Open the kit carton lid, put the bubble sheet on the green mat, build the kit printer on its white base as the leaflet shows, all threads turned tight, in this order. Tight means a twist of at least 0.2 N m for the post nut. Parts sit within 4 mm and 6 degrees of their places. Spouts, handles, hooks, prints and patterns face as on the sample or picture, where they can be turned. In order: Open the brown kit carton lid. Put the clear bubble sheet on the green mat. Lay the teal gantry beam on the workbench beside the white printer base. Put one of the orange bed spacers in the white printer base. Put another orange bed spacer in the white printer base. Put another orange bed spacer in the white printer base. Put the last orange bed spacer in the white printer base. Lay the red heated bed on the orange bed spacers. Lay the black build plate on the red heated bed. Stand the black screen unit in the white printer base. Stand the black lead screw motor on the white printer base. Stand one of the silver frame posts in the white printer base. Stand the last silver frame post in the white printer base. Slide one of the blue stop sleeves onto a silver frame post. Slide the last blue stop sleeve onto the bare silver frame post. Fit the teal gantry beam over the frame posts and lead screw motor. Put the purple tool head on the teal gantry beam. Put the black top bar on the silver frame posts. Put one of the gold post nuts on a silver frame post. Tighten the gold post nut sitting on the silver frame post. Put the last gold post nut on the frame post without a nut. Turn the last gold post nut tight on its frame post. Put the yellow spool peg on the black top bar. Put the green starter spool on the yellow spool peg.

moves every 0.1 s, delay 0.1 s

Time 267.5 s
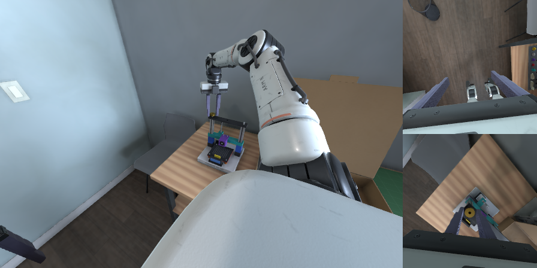C535 R511588417500600500598500522038e532511346 L394606257500600500550500587128e392550182 E440534

R499500500500448500500
R500500500500448500500
R500500500500447500500
R500500500499447500500
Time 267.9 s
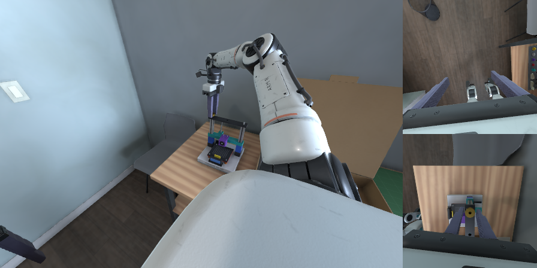C535 R511588417500600501543499590038e536513347 L394606257500600500550500587128e392550182 E440534

R500500500499448500500
R500501500500448500500
R500501499500448500500
R500500500500448500500
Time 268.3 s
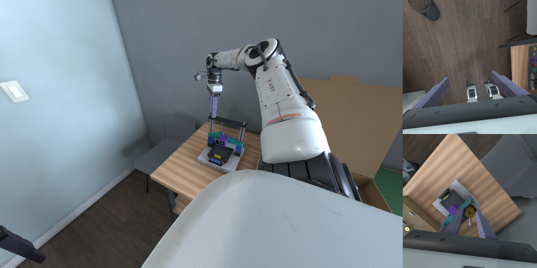C535 R511588417500600500474500597038e538515347 L394606257500600500550500587128e392550182 E440534

R500500500500447500500
R500500500500447500500
R500499500500451500500
R500500500500470499500
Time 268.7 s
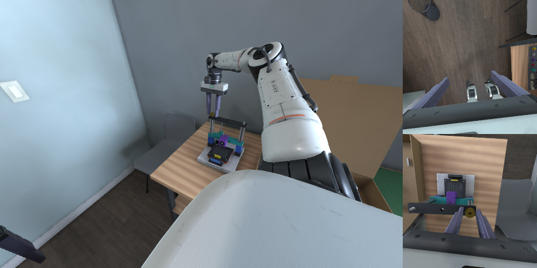C535 R510588417500600500412500548038e539517348 L394606257500600500550500587128e392550182 E440534

hold
R500500500500499500500
R500500500500500500480
hold
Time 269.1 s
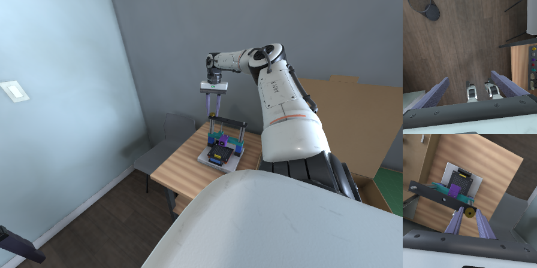C535 R511588417500600500403500523038e540518348 L394606257500600500550500587128e392550182 E440534

hold
hold
hold
hold
